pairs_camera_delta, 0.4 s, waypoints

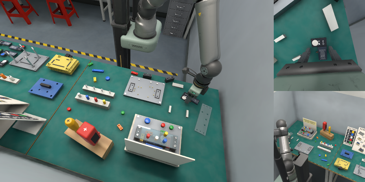R 291 32 714, -4 56 83, 61 -64 46, 64. Base. Camera 1440, 4 -56 -83

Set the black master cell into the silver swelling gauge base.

position x=-1 y=+6 z=+10 rotation rx=+0.1 ry=+0.0 rz=-0.1 | base forward=+0 left=+0 turn_left=+0.0
